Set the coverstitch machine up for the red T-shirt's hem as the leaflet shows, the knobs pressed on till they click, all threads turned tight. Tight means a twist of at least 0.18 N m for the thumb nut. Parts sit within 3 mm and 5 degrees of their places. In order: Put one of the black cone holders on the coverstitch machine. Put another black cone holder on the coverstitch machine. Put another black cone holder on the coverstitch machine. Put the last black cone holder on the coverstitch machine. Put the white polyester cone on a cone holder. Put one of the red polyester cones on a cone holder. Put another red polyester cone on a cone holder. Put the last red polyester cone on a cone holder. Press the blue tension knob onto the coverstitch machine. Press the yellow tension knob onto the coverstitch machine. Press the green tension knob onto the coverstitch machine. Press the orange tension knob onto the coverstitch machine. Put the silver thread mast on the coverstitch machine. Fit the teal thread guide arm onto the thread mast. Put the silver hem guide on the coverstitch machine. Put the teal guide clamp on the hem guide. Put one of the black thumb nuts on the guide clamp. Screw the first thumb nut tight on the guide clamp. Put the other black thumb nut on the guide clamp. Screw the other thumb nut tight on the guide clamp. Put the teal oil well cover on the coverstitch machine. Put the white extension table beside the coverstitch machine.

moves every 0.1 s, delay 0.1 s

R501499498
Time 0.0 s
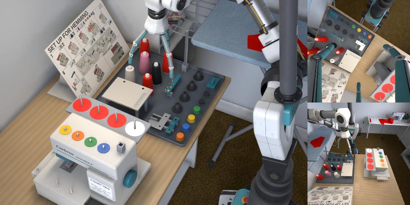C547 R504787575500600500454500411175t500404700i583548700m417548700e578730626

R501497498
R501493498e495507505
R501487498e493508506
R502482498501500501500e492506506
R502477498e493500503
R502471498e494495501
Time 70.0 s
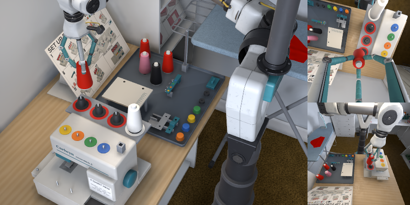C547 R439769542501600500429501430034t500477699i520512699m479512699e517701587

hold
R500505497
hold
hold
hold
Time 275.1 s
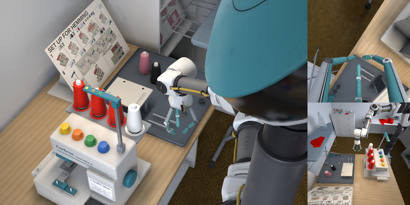C547 R524836536500600501409500542028t500479700i518510700m482510700e566727461

B507464499
B509456499
B511450499
B512446500
B512444499
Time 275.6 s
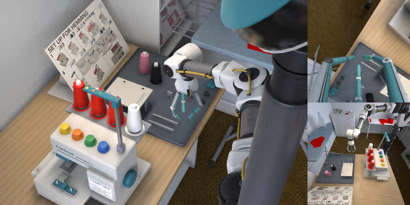C547 R532837559500600500409500542028t500479700i518510700m482510700e571728483

B512442499
B513442499
B513443500
B512446499
B510450499
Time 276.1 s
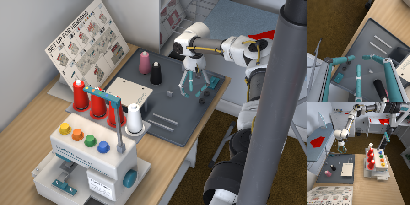C547 R541837588500600500409500542028t500479700i518510700m482510700e582727512

B509456499
B508463500
B506471500
B504480500
B502490500
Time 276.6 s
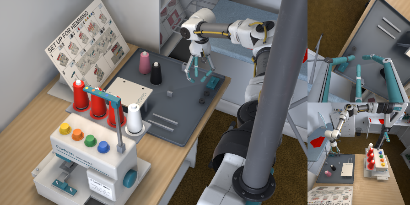C547 R547838606500600500409500542028t500479700i518510700m482510700e588727529

hold
hold
R500496495
hold
hold
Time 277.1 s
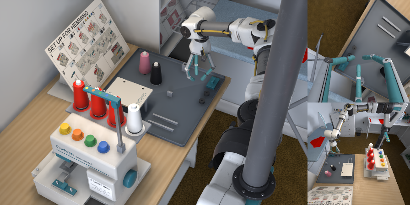C547 R546836605500600500409500542028t500479700i518510700m482510700e589727529

hold
hold
hold
hold
R500498498
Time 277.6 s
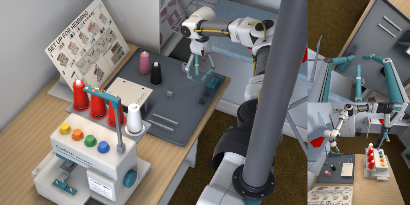C547 R547837606500600500409500542028t500479700i518510700m482510700e588727530

hold
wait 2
R504491494500498500500
R508486490500493500500t500498500i502501500m498502500
R515488483500483500500t500497500i503502500m497502500
R520497478500471500500
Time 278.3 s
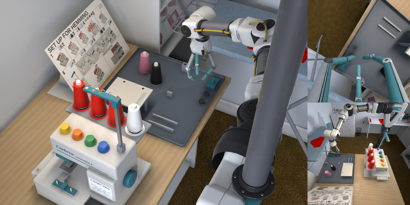C547 R548835605500600500408500539031t500478700i519511700m481511700e592726529

R519511479500462500500
R515521483500457500500
R508529489500455500500
R504533495500455500500
R500536499500456500500
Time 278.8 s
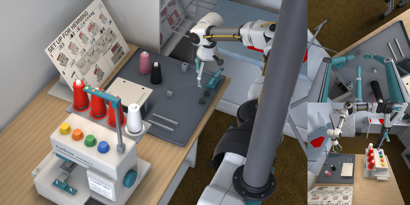C547 R554841599500600500401500487035t500477700i521512700m479512700e597726527

R497538502500460500500
R497535502501472500500
R497529501e471516506
R499518499
R499508499
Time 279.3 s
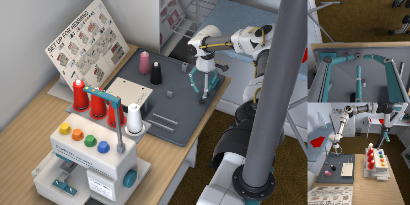C547 R553856600500600500415500447035t500477700i521512700m479512700e587732529

hold
hold
hold
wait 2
R501507498500500499500
R501516498t500504500i497498500m503499500
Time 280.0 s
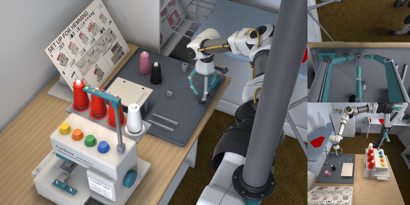C547 R553857600500600500415500447035t500477700i521512700m479512700e586732529

R501523498t500506500i495497500m505498500
R501523498t500506500i495497500m505497500
R501516498500499500500t500506500i495497500m504497500
Rt500506500i495497500m504497500
Rt500502499i497499499m502499499
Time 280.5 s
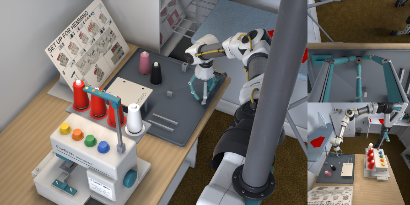C547 R553866600500600500416500446022t500484700i516509700m484509700e580738530

Rt500506497i490494496m509495496
Rt500511496i484490493m516492494
Rt500514495i481488492m519490493
hold
Rm518491494
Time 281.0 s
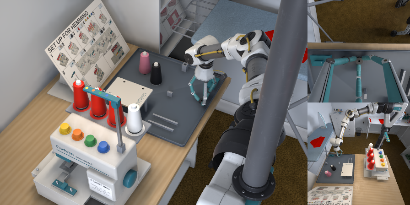C547 R553866600500600500416500446019t500486699i515509700m485508699e580738530

R500493497t500512496i482489493
R500482497m518492494
R500473498
R501467498
R500471498
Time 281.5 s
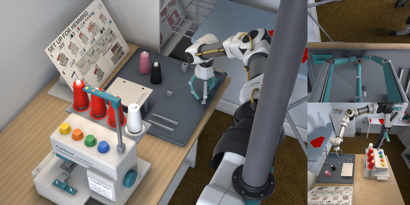C547 R553860600500600500416500446019t500486699i515508700m486509699e584734530

R500480498
hold
hold
hold
hold
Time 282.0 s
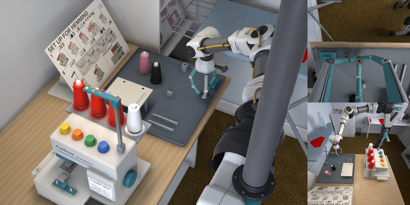C547 R553856600500600500416500446019t500486699i515508700m486509699e587732529

B499502500
Ri481490492 B498510500
B495522500
B492536499
B490547499
R499492491 B488555499
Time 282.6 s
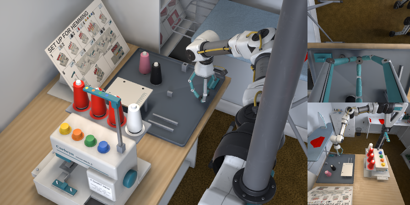C547 R551857592500600499416500446019t500486699i515509700m486509699e585731516

R499494492 B486561499
R501497494 B485565499
Ri480490492m518492493 B485567499
B485566499
B486563499
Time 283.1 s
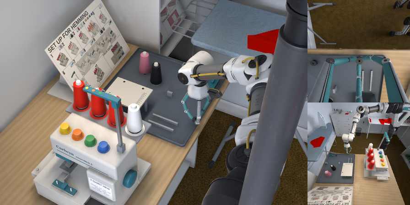C547 R540855554500600500416500446019t500486699i515509700m486509699e576731483

B487558499
B488552499
R501500501 B490543499
B493533499
R501501502 B495521500
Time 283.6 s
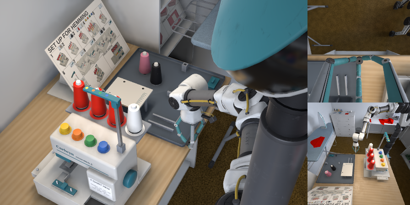C547 R534855529500600500415500447019t500486699i515509700m486509699e567732459

Rt500511497m519493493
hold
hold
hold
hold
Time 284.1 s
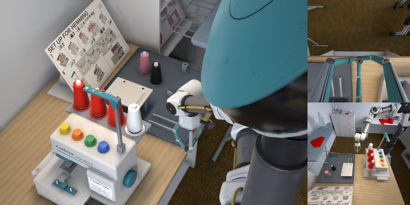C547 R534857529500600499415500447019t500486699i515509700m486509699e566733458

hold
hold
hold
hold
hold
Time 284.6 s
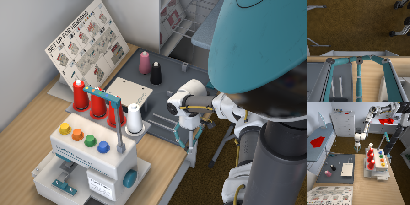C547 R533856528500600500415500447019t500486699i515509700m486509699e567732457

hold
R498490491
R494481483
R489469471
R485461460500501500500
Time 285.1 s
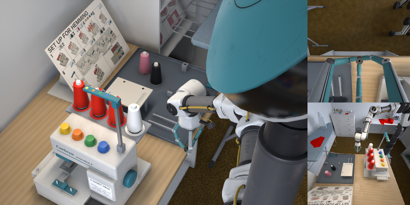C547 R532853526500600500415500447019t500486699i515509700m486509699e572729456

R480455451
R476453447500502500500
R474453445
R472454445500502500500
R470455445499502500500t501510497i479491492m518492493
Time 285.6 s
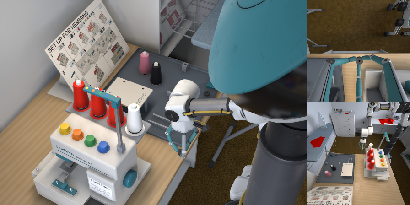C547 R523836507501600501415501448019t500486699i515509700m486509699e587723450

R469456446499502500500
R466458446499502500500
R464459447
R461462448499502500500
R458464449499502500500
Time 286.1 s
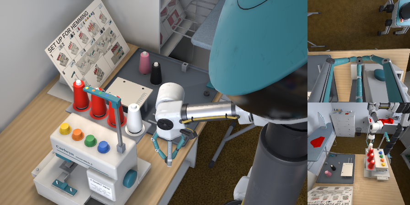C547 R510819486501600500413501450019t500486699i515509700m486509699e590721449

R454466450499502500500
R450469452500502500500
R446472455500502500500
R443476458500502500500e457502518
R439481462499502500500e448499519
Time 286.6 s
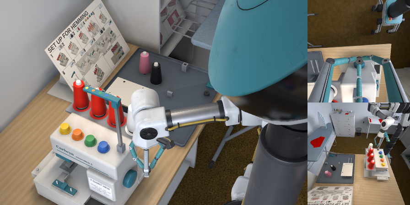C547 R488806466500600500412501453019t500486699i515509700m486509699e578722454

R435486467499502500500e442498517
R432491473499502501500e436502514
R429496480500502501500e433505511
R429504489500502501500e431507507
R429511498500502501500e431507504
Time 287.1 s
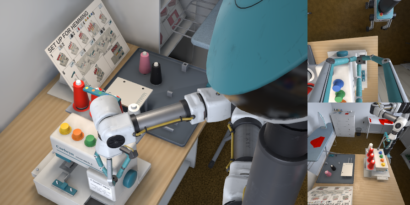C547 R464803457500600499410500455019t500486699i515509700m486509699e552723460

R431518509500502501500e433508499
R435523518500502501500e436510496
R440527526500502501500
R445533532501502501500
R450536537501502501500
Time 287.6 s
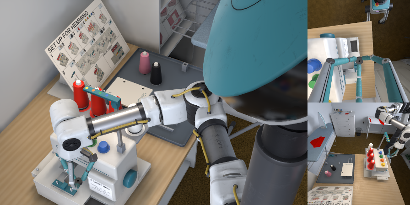C547 R437812462501600499409500458019t500486699i515509700m486509699e525727459

R455539539
R461542539501502501500
R467543537
R477540528
R487533518e468517483
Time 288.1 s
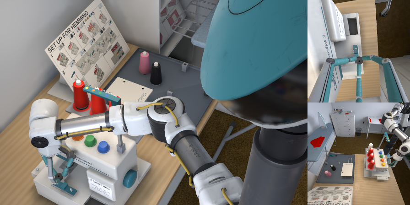C547 R420828478500600498408500460019t500486699i515509700m486509699e504736451

R495521508e483511489
R499509503
hold
R501500499501500500500
Rt501509497i478490491
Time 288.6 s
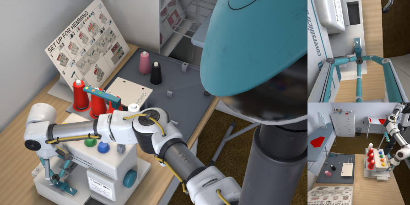C547 R417836482500600499408499460019t500486699i515509700m486509699e501738448

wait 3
R501498498
hold
hold
R501502498
R500506498
R500509498
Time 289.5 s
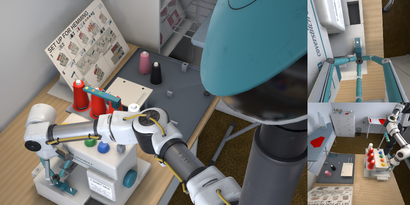C547 R417836482500600500408500460019t500486699i515509699m486509699e500739448

R500508498
R501505498
hold
hold
hold
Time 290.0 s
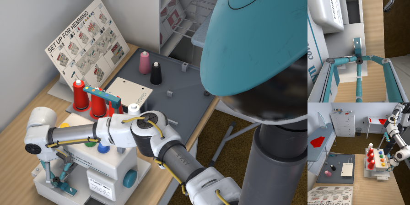C547 R417839482500600500408500460019t500486699i515509699m486509699e500740448

R501501498
R501503498501503500500
R501503498501517500500
R501502498500531500500
R501500498500530500500
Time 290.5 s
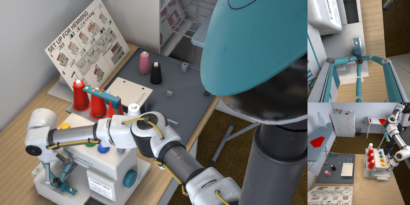C547 R417841482500600500404500473019t500486699i515509699m486509699e500741447

R501499498500520500500
hold
hold
hold
hold
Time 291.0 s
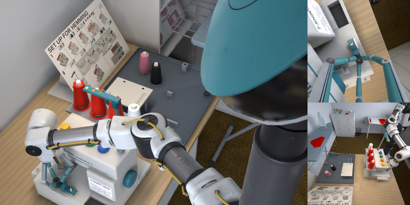C547 R417841482500600500400500491019t500486699i515509699m486509699e500742447

R499491496505500497500t500505499i489495496m509496497
R498487495509500495500t500499500i500500501m500500501e491491498
R499491497505499498500i501500500m499500500
R500498499498499502500t500499499i501501499m499500499
R502499499499500501500t500497500i502501499m498501499
R500493498504500497500t500498501i500499500m500499500
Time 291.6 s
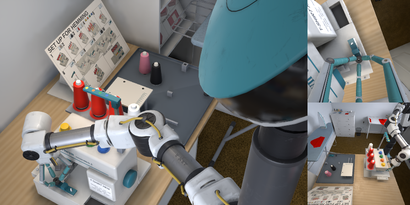C547 R417839481502600504401502490022t500484699i516510699m485510699e499740447

R498489496507493495500t500505499i493495498m507495498
R498491495505486496500t500501500i499499500m500499500
R500496496502480497500t500502499i497499499m503499499
R501498498500477497500t500498501i502501501m498501501
R501499499499476497500m499501501
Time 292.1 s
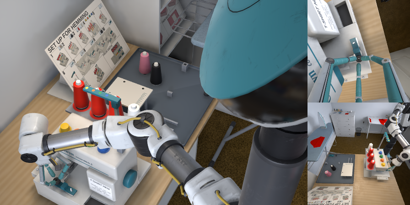C547 R416837481505599510403508476017t500485698i513508698m487507698e498739447

R501499499498474497500
R501499498497462496500e497498497
R501499498497447495500
R501498499497435494500
R501498499496430494500
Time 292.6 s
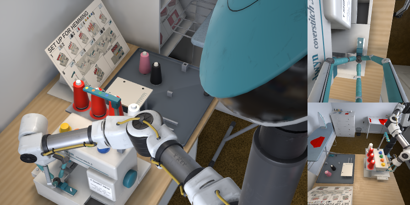C547 R417837481506599509435511425019t500484699i514508699m486508699e497738447

R501498499496429493500e497498498
R501498499496428493500
R501498498496428493500
R501498498496427493500t500501500i499500500m501499500
R501498498496428493500t500504499i495498499m505497499e497498499
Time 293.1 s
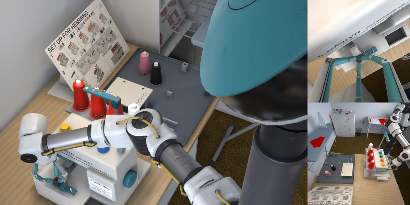C547 R417837481506599509528507404019t500484699i514508699m486508699e497737447

R501498499496427493500t500501500i499500500m501499500
R500498499496428493500t500505498i495497498m506497498
R500499498496431494500t500499501i501501501m498501501
R501504498497450496500t500498501i502501501m498501501
R501509498499475498500e495505496
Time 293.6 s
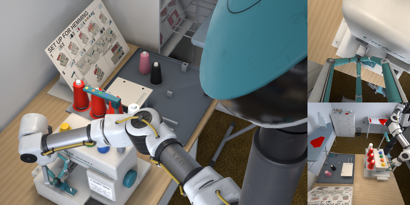C547 R416837481506599509592498460013t500487699i511507699m489506699e497737447

R501509499501511501500e494505495
R501505498503542504500e495504496
R501503499504563506500e497505497
R501503499504572507500
R501503499504575507500m497498501
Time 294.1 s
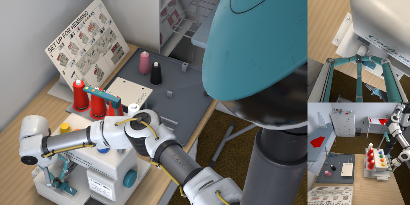C547 R416839481505599510576502435016t500485699i513508699m490509698e496737446

R501503499504576507500m496498502e498506497
R501503499504577507500m495498502
R501502499505577507500m495498502
R501502499505577507500i500501501e498505498
R502502499505577507500m499497500
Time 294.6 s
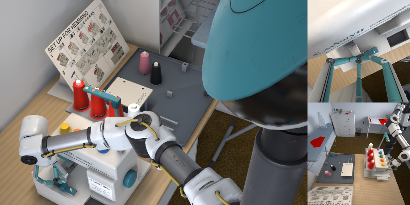C547 R416839481506599509483510402018t500485700i513506699m485508700e496739446

R501502499504576507500
R501501498504576508500i499503502m502498500e499504499
R501501498504576508500
R501502498505577507500i498504501m503499499
R501501498505577507500m503499499
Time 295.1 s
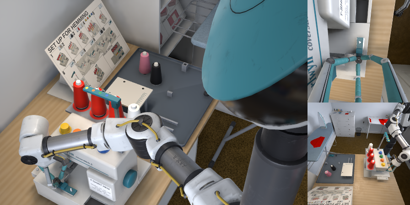C547 R417839481505599509407508465020t500485700i515508701m485507701e497740446

R501501498504577507500i496501499m503499498e498506497
R501501498504577508500i495501499m504499498
R501501499504576508500i495500499
R501501499505576508500t500501500m504499499e499505499
R501501499505576507500i494500498
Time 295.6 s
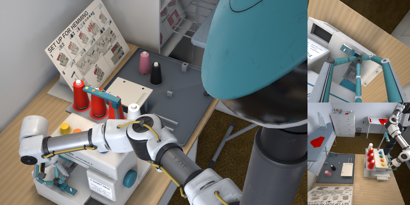C547 R417839481506599509422499563019t500485700i515509701m486507699e497742446

R501500499505577507500i494499498
R501500499504577507500i493499498e499506497
R501500499505577508500t500503500
R501500499505577508500i492499497m504498499e499504499
R502500499505577508500t500503499
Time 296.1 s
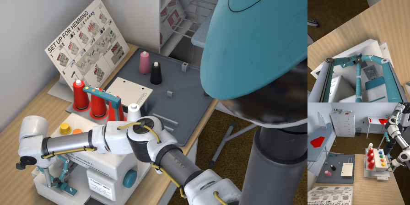C547 R416839481506599509515490598020t500484700i515508700m487508699e497743445

R502500499504577507500
R502500499504576507500t500504498i493499498e499506497
R502501499504572507500t500504499
R501501498503553505500
R501501498502531503500t500506498i496497499m506495498
